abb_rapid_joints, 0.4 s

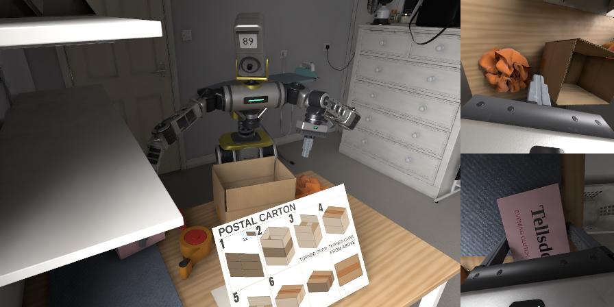R joints 68 48 -65 41 57 -73 59, 561 -557 804, 15 -31 -94, -90 -44 0, 109. L joints 74 32 -54 103 78 -102 68, 470 95 987, 19 -24 -95, 6 -96 26, 0. Torso joints 354. Base. Camera 1409 -388 1495, -88 18 -44, 21 98 -2
T_ROB_R: MoveAbsJ [67.5,47.7,-64.6,41.4,56.6,-73.4,58.6], vmax, fine, tool0;
T_ROB_R: g_MoveTo 108.9;
T_ROB_L: MoveAbsJ [73.9,31.6,-53.7,103.1,77.6,-102.1,68.0], vmax, fine, tool0;
T_ROB_L: g_MoveTo 0.0;
Set_torso [354.2];
Set_base [0.0,0.0,0.0];

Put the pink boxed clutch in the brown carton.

T_ROB_R: MoveAbsJ [66.6,46.6,-64.3,39.4,56.6,-71.7,58.2], vmax, fine, tool0;
T_ROB_R: g_MoveTo 84.9;
T_ROB_L: MoveAbsJ [73.8,31.7,-53.6,103.1,77.6,-102.1,68.0], vmax, fine, tool0;
